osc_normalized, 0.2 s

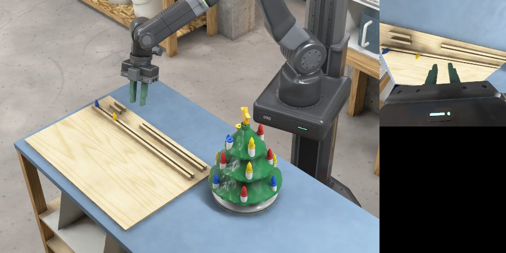R 465 -389 122, 30 1 -95, 1 100 1, 26. Base. Camera 1756 582 1298, -67 -41 -63, -49 87 -4

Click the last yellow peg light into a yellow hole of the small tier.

[-0.009, -0.271, -0.120, -0.011, 0.000, 0.102, 0.53, 0.000, 0.000, 0.000]
